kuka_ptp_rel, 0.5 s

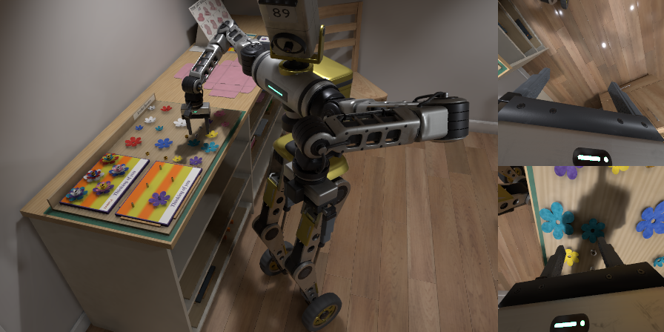R joints 86 105 -115 132 -109 69 -30, 226 -395 75, 0 0 -100, 87 -49 0, 61. L joints 12 115 0 108 118 -94 16, 323 429 349, 0 0 -100, 0 100 0, 110. Torso joints 465. Base. Camera 690 855 949, -37 -68 -63, -86 51 -4

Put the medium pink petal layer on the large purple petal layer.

R: PTP_REL {A1 -4.44, A2 22.12, A3 1.04, A4 -4.63, A5 3.60, A6 -5.77, A7 -23.70}
L: PTP_REL {A1 -0.06, A2 0.02, A3 0.05, A4 0.01, A5 0.01, A6 0.02, A7 0.02}
